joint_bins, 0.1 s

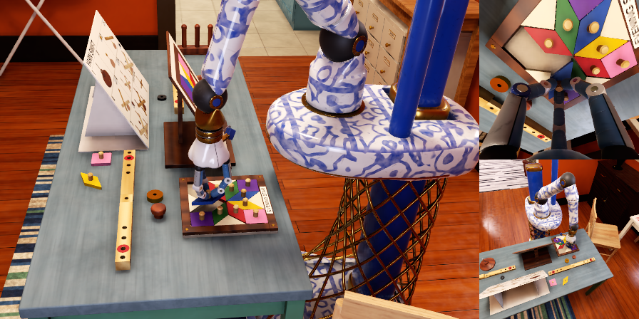R joints -32 40 -4 124 9 17 -94, 373 172 61, 0 -1 -100, -39 92 -1, 8, tips 0 -12 146, 11 6 145, -9 5 145. Torso joints 569. Base. Camera 454 1241 834, -12 -84 -54, -99 11 4

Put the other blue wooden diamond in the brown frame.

128 130 129 127 128 127 128 0 128 128 128 128 128 128 128 128 128 128 128 128 128
